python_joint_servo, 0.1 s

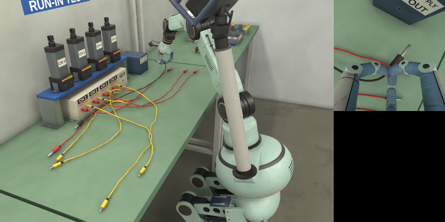R joints 44 22 74 18 55 48, 506 -404 66, 30 -16 -94, -14 -98 12, 0, tips 0 -7 131, 9 3 126, -3 8 133. Torso joints 30. Base. Camera -189 1077 631, 36 -80 -48, -92 -40 -3
arm.servo_j([0.770, 0.384, 1.293, 0.309, 0.963, 0.834])
arm.gripper.move(0.000)
arm.move_thumb(0.000, -0.007, 0.131)
arm.move_index(0.009, 0.003, 0.126)
arm.move_middle(-0.003, 0.008, 0.133)
torso.move(0.030)
base.move(0.000, 0.000, 0.000)

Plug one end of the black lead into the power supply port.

arm.servo_j([0.799, 0.346, 1.381, 0.456, 0.897, 0.470])
arm.move_thumb(0.000, 0.004, 0.122)
arm.move_index(0.001, 0.000, 0.121)
arm.move_middle(0.011, -0.007, 0.116)
